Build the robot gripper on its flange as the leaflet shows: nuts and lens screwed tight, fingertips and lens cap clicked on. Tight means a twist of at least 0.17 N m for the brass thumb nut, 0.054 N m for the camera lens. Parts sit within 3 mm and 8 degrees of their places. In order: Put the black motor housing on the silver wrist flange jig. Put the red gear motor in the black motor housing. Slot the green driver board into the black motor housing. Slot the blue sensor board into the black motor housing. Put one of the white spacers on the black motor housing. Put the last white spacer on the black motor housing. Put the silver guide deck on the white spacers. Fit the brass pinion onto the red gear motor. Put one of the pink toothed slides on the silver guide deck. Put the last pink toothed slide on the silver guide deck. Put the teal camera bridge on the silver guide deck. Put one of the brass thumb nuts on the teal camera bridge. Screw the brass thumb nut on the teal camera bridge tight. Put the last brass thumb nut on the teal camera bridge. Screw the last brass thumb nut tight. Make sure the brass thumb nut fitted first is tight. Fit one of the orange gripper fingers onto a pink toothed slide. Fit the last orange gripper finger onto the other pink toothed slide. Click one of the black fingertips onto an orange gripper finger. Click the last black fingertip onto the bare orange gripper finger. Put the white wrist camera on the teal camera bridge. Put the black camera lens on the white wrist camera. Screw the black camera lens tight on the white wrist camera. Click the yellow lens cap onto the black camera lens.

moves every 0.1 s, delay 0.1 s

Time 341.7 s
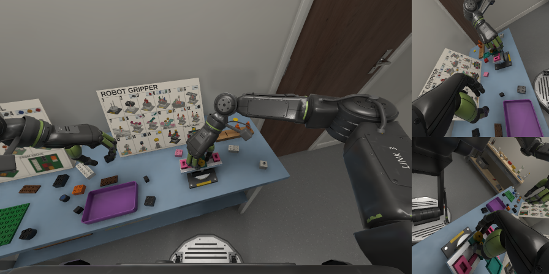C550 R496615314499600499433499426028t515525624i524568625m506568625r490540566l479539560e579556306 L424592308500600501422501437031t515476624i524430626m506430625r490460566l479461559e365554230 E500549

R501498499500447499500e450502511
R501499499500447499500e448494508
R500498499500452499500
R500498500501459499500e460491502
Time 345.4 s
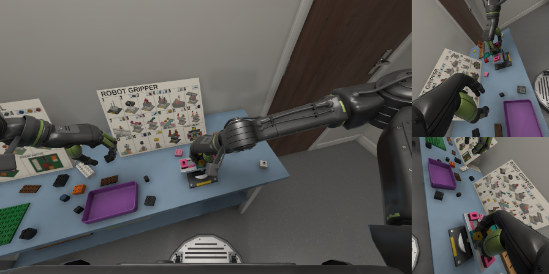C550 R496615314500600500424500565015t515532624i524563625m506562624r490543556l478542551e589543302 L424592308500600501422501437031t515476624i524430626m506430625r490460566l479461559e365554231 E500549

R500499501501549501500e466514515
R500499501500552500500t502520493i498490496m500494497
R500499500500553500500t502519494i498491497m499494498e448509515
R500499500501554500500t502519494i498492497m499495498
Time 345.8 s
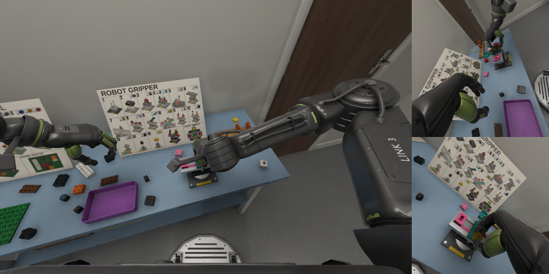C550 R496615314499600500489500599016t514531624i524562625m506562624r490543556l478542551e572549308 L424592308500600501422501437031t515476624i524430626m506430625r490460566l479461559e365554231 E500549

R500498500501554500500t504520494e446502507
R500498500500552500500e445481501
R500498500500547499500e454477498
R501498499500540499500e471500499
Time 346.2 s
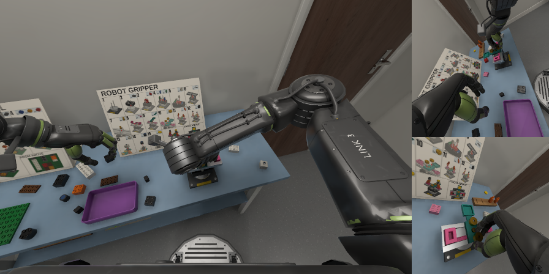C550 R496615314500600500561500579016t513531624i524562625m506562625r490543556l478542551e552545310 L424592308500600501422501437031t515476624i524430626m506430625r490460566l479461559e366554231 E500549

R501498499500525499500t505519493
Rt505517494m500493497
hold
R502498500500500500500t505519493i498490497m500492497
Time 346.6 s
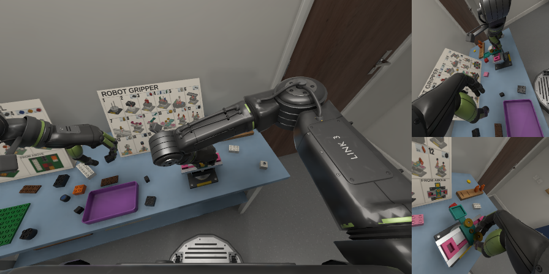C550 R496615314501600500577499564016t514532624i524563625m506563625r490543556l478542551e548548310 L425592308500600501422501437031t515476624i524430626m506430625r490460566l479461559e366554231 E500549

R501498500500498500500t504517494i498491497m500493497
R501497500500480500500t501507498i499497499m500498499e507483499
R501497500500459500500t500499500i500501500m500501500e519471498
R501497500500449499500t499497500i501503500m500504500
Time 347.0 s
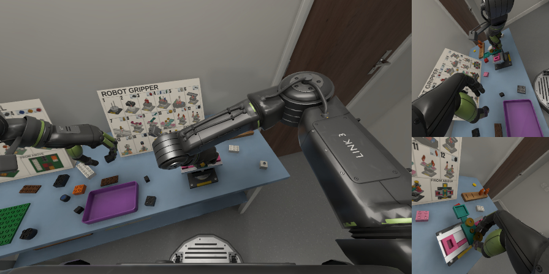C550 R496615314501600501562499578017t514531624i523563625m505562625r490543556l478542551e550545310 L425592308500600501422501437031t515476624i524430626m506430625r490460566l479461559e366554231 E500549

R502497500500447499500t500496500i501505500m500505500
R502498500500446499500i500503500
R503498499500446499500
R503498499499446499500
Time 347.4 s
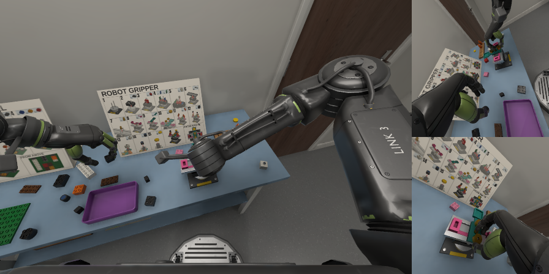C550 R496615315500600501478499598027t514525624i524567625m505568625r490543556l478542551e572537307 L425592308500600501422501437031t515476624i524430626m506430625r490460566l479461559e366554231 E500549

R502499499499446499500t499501499e545489484
R502500499500449500500t499500500r500499502l500499501
R501501498499453500500e516477487
R501500499499462500500t500499500
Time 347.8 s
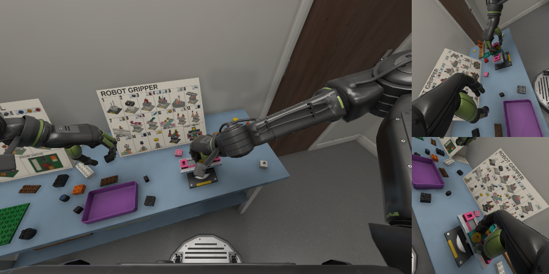C550 R496615314501600500417500556027t513525624i524567625m505568625r490542557l478542552e585530300 L424592308500600501422501437031t515476624i524430626m506430625r490460566l479461559e365554230 E500549

R500498500500475501500t501500500i500501500r500500503l501499504
R501499499500484501500r500500504
R501500498499487500500t501500500m501501500r500499503l501498505
R502499500500488500500m501501501r500500502l500499504e484482497
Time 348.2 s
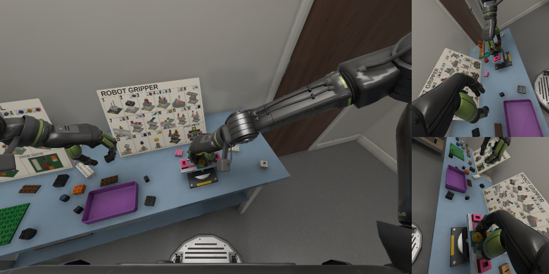C550 R496615314500600500404500529028t514525624i524568625m506568625r490541561l478540556e580520298 L424592308500600501422501437031t515476624i524430626m506430625r490460566l479461559e365554230 E500549

R501498500500488500500r500500502l501499503
R501499499500487500500r500500502l500500502
R501500498500487500500r500500502
R502501499500485500500r500500502l500500501e522542507
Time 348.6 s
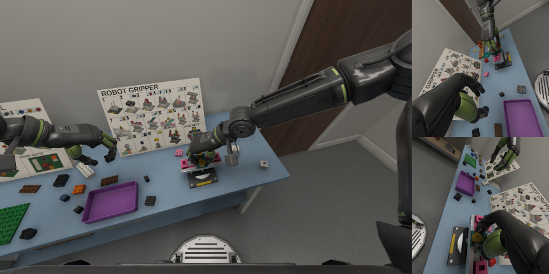C550 R496614314499600500401499511028t514525624i524568625m506569626r490541563l478539559e584526299 L424592308500600501422501437031t515476624i524430626m506430625r490460566l479461559e366554231 E500549

R502500499500476500500r500500502e519558508
R502500499499468500500e513563507
R502500499499462500500r500499501
R501500499500455499500r500499501
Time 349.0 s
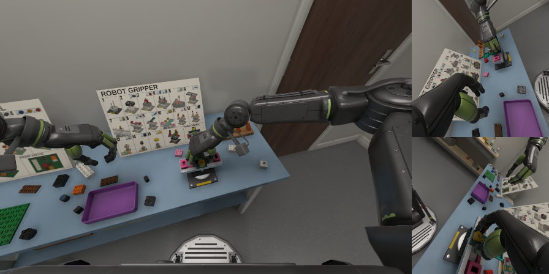C550 R496615315499600499403499475028t515525624i524568625m506569626r490541565l478539559e589544301 L424592308500600501422501437031t515476624i524430626m506430625r490460566l479461559e365554230 E500549

R500499499500449500500
R500499499500446500500
R500499499500446499500e451507512
R500499499500447499500
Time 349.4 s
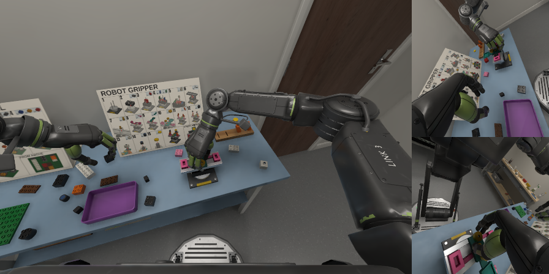C550 R496615315499600499455498410028t515525624i524568625m506569626r490540566l478539559e572557308 L424592308500600501422501437031t515476624i524430626m506430625r490460566l479461559e365554230 E500549

R501498499500448499500e450492506 Le500499500
R501500499501455499500
R501499499501465499500e468492501
R501500499501481499500
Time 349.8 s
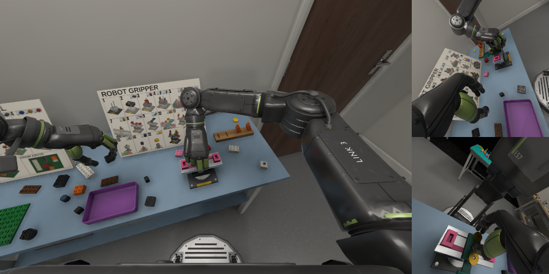C550 R496615314499600498515498401028t515525624i524568625m506569626r490540566l478539559e558555310 L425593308500600501422501437031t515476624i524430626m506430625r490460566l479461559e366554230 E500549

R501499500501494499500
hold
hold
R501499499
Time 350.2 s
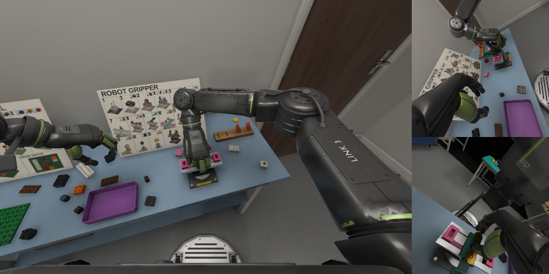C550 R496615315500600498526498403028t515525624i524568625m506569626r490540566l478539559e553554310 L425592308500600501422501437031t515476624i524430626m506430625r490460566l479461559e365554230 E500549

Rt500501501m500497500
Rt500504501i500497501m500494500
hold
Rt500506500i500496501m500496500
Rt501503499i500499499m500498499
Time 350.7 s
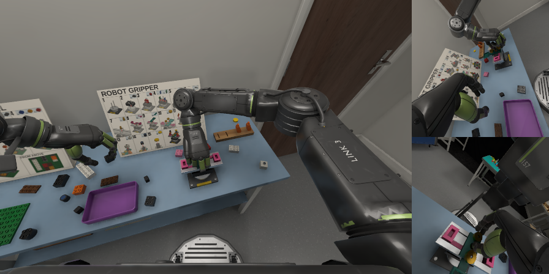C550 R496615315500600499526499403022t515528625i524566626m506564626r490540566l478539559e553554310 L425592308500600501422501437031t515476624i524430626m506430625r490460566l479461559e366554230 E500549

Rt501509497i499496498m500495498r500500499l501500499
Rt501511496i499495498m500494497r500500497l501500497
R501499499501516500500t501510497i499496499
R502499499501537500500t501513496i499494499m499493497r500500497e529502500
R502499499500550501500t502516495i499492498m499491497r500500497l501500498
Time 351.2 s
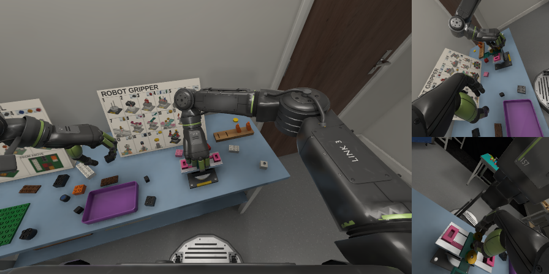C550 R496615315500600499509499400017t515531624i523564625m507563625r490540563l479539557e560554310 L425592308500600501422501437031t515476624i524430626m506430625r490460566l479461559e366555230 E500549

R502499499500553501500t502517494m499491496l501500498e548500494
R502499499501553501500t503520493i499491497m500490496r500500497l500500498
R502499499501553501500t503523491i498490496m500489495r500500497l500500498e547492489
R501499499501553501500t503524491i498488496m500488495l500500498
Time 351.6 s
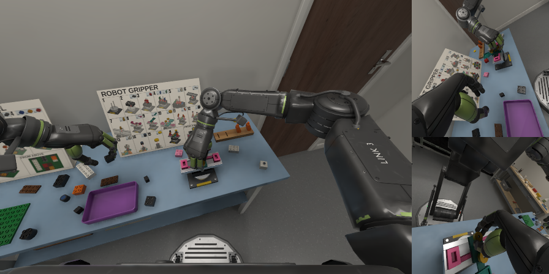C550 R496616314500600500436500423016t514532624i524564625m506562625r490540560l479539555e579553306 L425593308500600501422501437031t515476624i524430626m506430625r490460566l479461559e365554230 E500549

R501499499501552501500r500501498l500501498e535479486
R501499499501544502500r500501498l500501498e520469489
R501499500500533501500
R501499500500526501500e500466494
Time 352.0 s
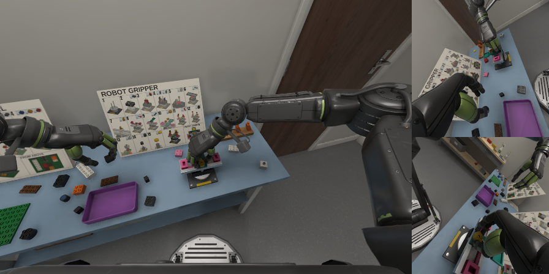C550 R496615314499600500403499477016t514532624i524563625m507562625r490541558l479540552e588545302 L424592308500600501422501437031t515476624i524430626m506430625r490460566l479461559e365554230 E500549

R500499500501524501500t503519493i499491497m499491496r499501499l500501499
R500498500501524500500t502516495i499493498m499492497
R500498500500522500500t502518494i499492498r499502499e488471496
R500499500500520500500t502521492i498491497m500491496e500496499
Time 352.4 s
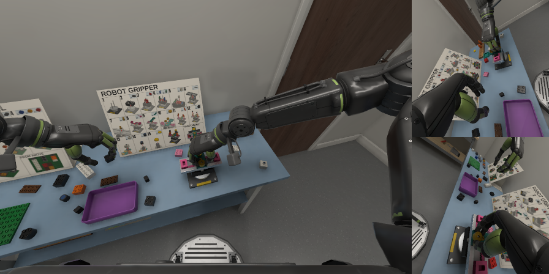C550 R496615314500600500402500518016t515532624i524564625m506562625r490541556l478541551e584526299 L424592308500600501422501437031t515476624i524430626m506430625r490460566l479461559e365554231 E500549

R501499500500519501500t503522492e510518502
R501499500501520501500t503521492e513528503
R500499500501520500500t502517494i499493498m499493497e512531504
R500499500500528500500t502515495i499494498m499494497
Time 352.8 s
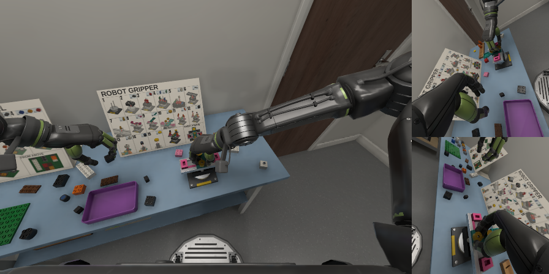C550 R496615314499600500411499545016t515532624i524563625m507561625r490543556l478541551e589536300 L424592308500600501422501437031t515476624i524430626m506430625r490460566l479461559e365554231 E500549

R500499500500539500500t502519494i498492498m499492497
R500498500501548501500t503524491i498489497m500490496
R500498500501552501500t503525491
R500498500501553500500i498488496m500489495e449511516
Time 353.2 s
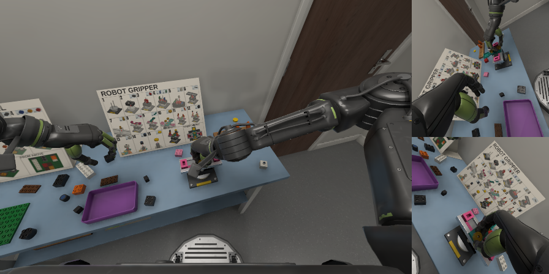C550 R496615314499600500452500588015t514531624i524563625m506561625r490543556l478541551e580546306 L424592308500600501422501437031t515476624i524430626m506430625r490460566l479461559e365554231 E500549

R499498500501554500500t503524492i498490497m500490496
R499498500501554500500t504522492i498491497m500491496e445513509
R500498499500554500500t504520494i499493498m500492497e447499504
R500498499500550500500t505517495i499495498m499493497e455493501
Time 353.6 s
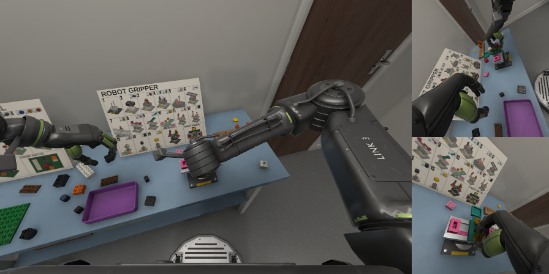C550 R496615314500600501529500596016t512531624i523562625m507561625r490543556l478541551e558549310 L424592308500600501422501437031t515476624i524430626m506430625r490460566l479461559e365555231 E500549

R500498499500544499500t506515496i499496499m499494498
R500498499500533499500t506513497i499496499
R501498499500516499500t505512497
Rt504511497m500494498
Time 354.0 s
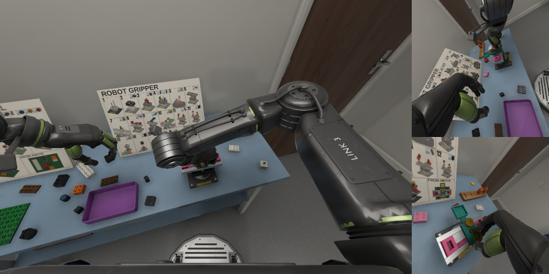C550 R496615314501600501576499565017t514531624i523564625m506562625r490543556l478541551e549551310 L425592308500600501422501437031t515476624i524430626m506430625r490460566l479461559e366554231 E500549

Rt504510497i499496499m500495498
Rt503509498m500496498
R500498500499490500500t502505499i500498499m500498499e500483499
R500497500499469500500t500501500i500499500m500499500e513471499
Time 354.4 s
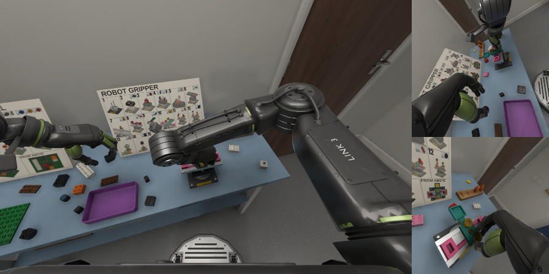C550 R496615314501600501576499565017t514531624i523564625m506562625r490543556l478541551e549549310 L425592308500600501422501437031t515476624i524430626m506430625r490460566l479461559e366554231 E500549

R501497500500453500500t500498500i500502500m500502500
R501497500500447499500t500496500i500504500m500504500
R501497500500446499500t500495500i500506500m500507500r500499502l500499501
R502498499500447499500i500503500r500499504l500499503
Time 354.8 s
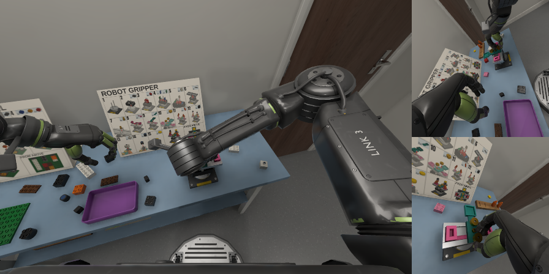C550 R496614314501600501517499598024t514527625i523566625m506565626r490543556l478541551e564540309 L425592308500600501422501437031t515476624i524430626m506430625r490460566l479461559e366554231 E500549

R503499499499447499500t501497499m501503499
R503499499499446499500t501499499m501500499r500499506l501499505e550490485
R502499500500448500500t501500500
R502500499499453500500t500501500r500499505e526484486
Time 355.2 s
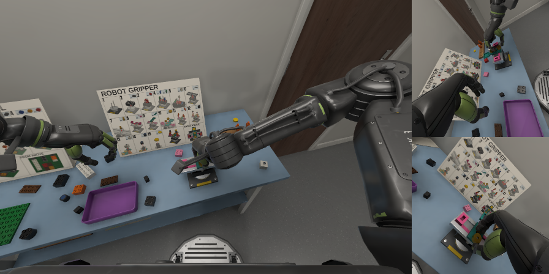C550 R496614314501600501442500581030t515524624i523569625m506569625r490541562l478540555e584536302 L424592308500600501422501437031t515476624i524430626m506430625r490460566l479461559e365554230 E500549

R501501499499457500500r500500502l500500502
R500500500500467501500r500500502e497473493
R501499500500478501500l500500502
R501499499499483500500e485476496
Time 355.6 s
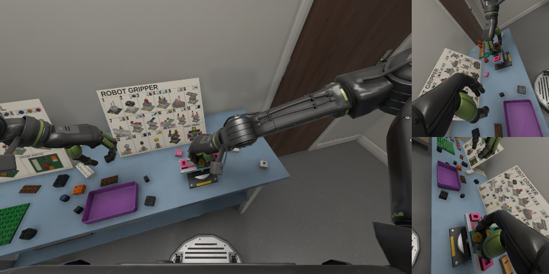C550 R496615314500600501407499538029t515525624i523569625m507569625r490540565l478539558e584526299 L424592308500600501422501437031t515476624i524430626m506430625r490460566l479461559e365554230 E500549

R501499500499484500500e489486498
R501499500500484500500
R502499500500484500500
R502501499500481500500e523546506
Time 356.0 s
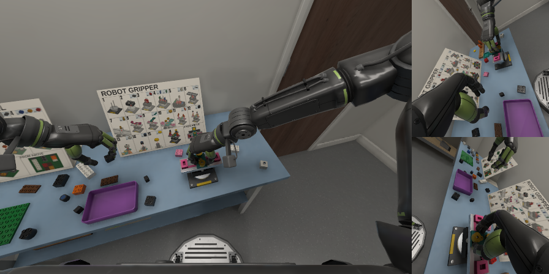C550 R496615315499600501401499515029t515525624i523569625m507569625r490540566l478539559e585527299 L424592308500600501422501437031t515476624i524430626m506430625r490460566l479461559e366554231 E500549

R502501499500472499500
R502500499499465499500
R501499499499460500500
R500500498500453500500e477529512
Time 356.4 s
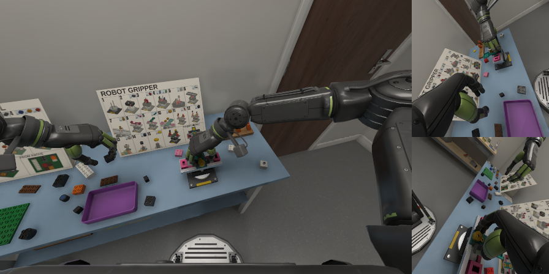C550 R496615315500600500404500472029t515525624i523569625m507569625r490540566l478539559e587547303 L424592308500600501422501437031t515476624i524430626m506430625r490460566l479461559e365554230 E500549

R500499498500449500500
R500499499500447500500e456512514
R501500499500446500500
R501498499500446499500e448501509
